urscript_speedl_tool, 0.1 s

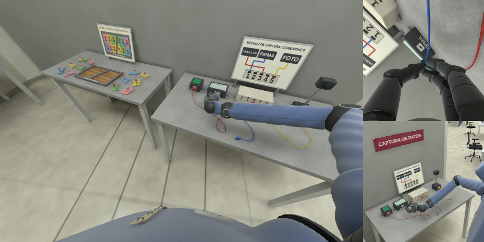R 227 627 772, 24 40 88, -77 63 -8, 0, tips 0 -8 176, 15 13 179, -15 4 177. Base. Camera 740, 0 77 64, 100 0 0

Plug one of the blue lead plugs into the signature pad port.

speedl(in_tool([-0.036, 0.062, 0.071, 0.56, 0.49, -0.14]), a=5)
rq_move(255)
set_thumb([0.000, 0.000, 0.000])
set_index([0.000, 0.000, 0.000])
set_middle([0.000, 0.000, 0.000])
set_base([0.000, 0.000, 0.00])
